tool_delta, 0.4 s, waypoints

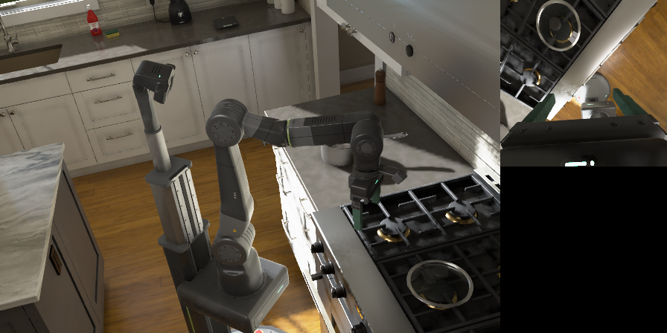R 195 899 1054, 0 100 0, -54 0 -84, 110. Camera 1214, -7 56 83, 99 13 0

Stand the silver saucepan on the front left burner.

R493490502
